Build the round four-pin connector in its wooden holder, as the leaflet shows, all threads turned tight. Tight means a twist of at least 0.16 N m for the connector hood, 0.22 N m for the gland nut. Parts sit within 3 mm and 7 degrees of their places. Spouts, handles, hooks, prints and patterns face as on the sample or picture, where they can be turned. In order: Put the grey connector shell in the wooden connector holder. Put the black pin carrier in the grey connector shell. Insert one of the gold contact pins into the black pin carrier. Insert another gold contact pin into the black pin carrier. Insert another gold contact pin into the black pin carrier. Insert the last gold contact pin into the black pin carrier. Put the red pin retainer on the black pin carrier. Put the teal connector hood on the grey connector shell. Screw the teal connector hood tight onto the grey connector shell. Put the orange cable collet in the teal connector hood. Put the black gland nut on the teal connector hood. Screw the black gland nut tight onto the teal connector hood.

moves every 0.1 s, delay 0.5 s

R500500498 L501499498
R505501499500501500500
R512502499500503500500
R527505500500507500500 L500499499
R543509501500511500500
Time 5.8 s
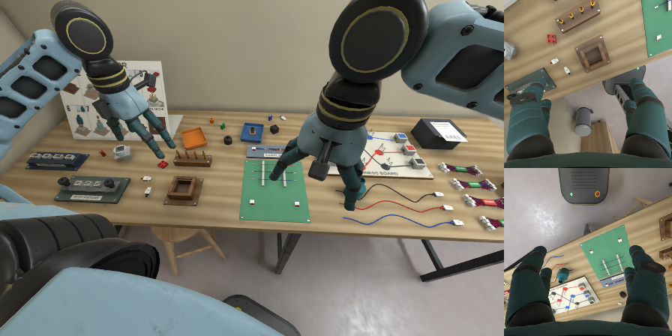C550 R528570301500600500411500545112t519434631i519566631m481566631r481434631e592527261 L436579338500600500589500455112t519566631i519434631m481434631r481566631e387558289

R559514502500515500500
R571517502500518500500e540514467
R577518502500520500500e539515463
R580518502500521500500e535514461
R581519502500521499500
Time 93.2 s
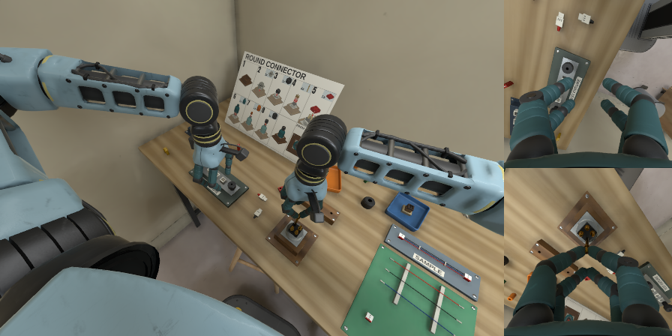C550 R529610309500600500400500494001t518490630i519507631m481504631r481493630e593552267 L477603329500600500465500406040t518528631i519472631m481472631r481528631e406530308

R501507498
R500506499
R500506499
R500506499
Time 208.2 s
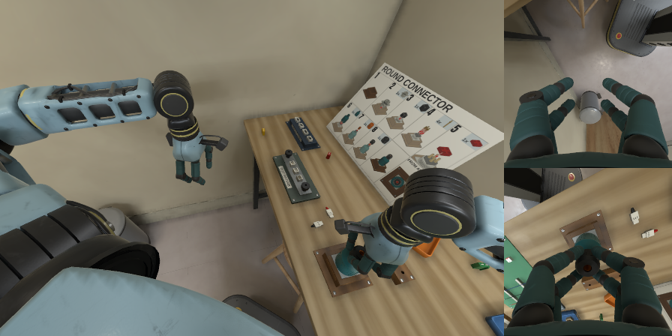C550 R559611282500600500525500597009t519487630i519513630m481512630r481487630e618566235 L464602332500600500483500401040t518528631i519472631m481472631r481528631e395545302

R500500499500535500500
R500500499500535499500t500509496i500488495r500511496
R500500499500531499500
R500500499500524500500
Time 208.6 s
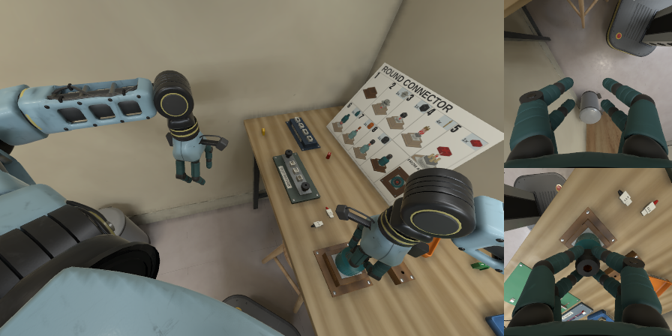C550 R559611282500600500559501581009t519487630i519512630m481512630r481487630e618567235 L464602332500600500483500401040t518528631i519472631m481472631r481528631e395545302

R500500499500518500500
R500500499500495500500
hold
hold
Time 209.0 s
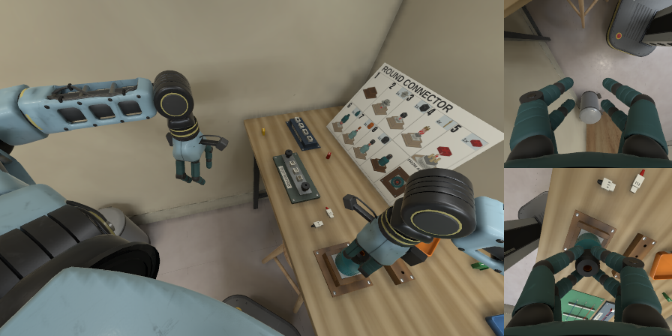C550 R559611282500600500585500553008t519487630i519512630m481512630r481488629e618568235 L464602333500600500483500401040t518528631i519472631m481472631r481528631e395545302

hold
hold
Rt499505498i500493497m500492497r500507497
Rt500501500i500499500m500499500r500501500
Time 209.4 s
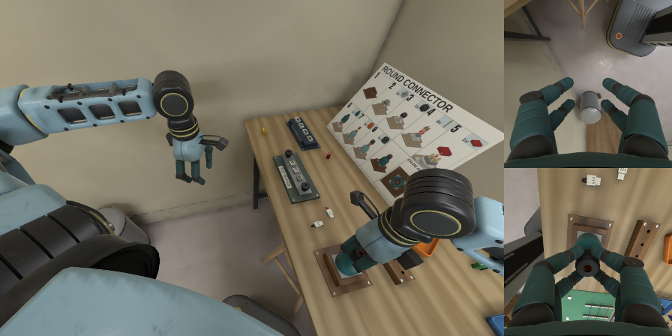C550 R559611282500600500590500543008t519487630i519512630m481512630r481488630e618568235 L464602333500600500483500401040t518528631i519472631m481472631r481528631e395545302

Rt500498500i500502500m500502500r500498500
Rt500496500i500504500m500504500r500496500
Rt500494500i500506500m500506500r500494500
Rt499493501i500508501m500507501r500492501
Rt499494501i500508501m500508501r500492501
Rt499497501i500505501m500504501
Ri500502500r500498500
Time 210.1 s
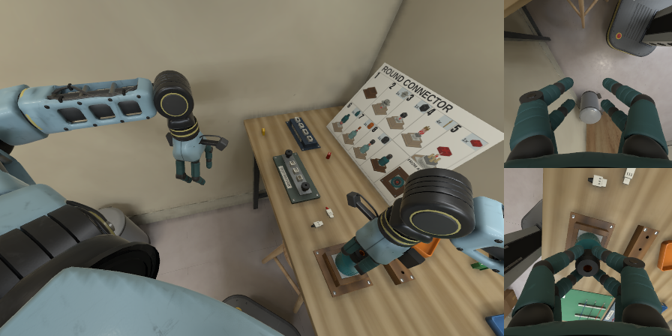C550 R559611282500600500588500548011t520486630i519514630m481514630r481486630e618568235 L464602333500600500483500401040t518528631i519472631m481472631r481528631e395545302

hold
Ri500499500r500501500
hold
hold
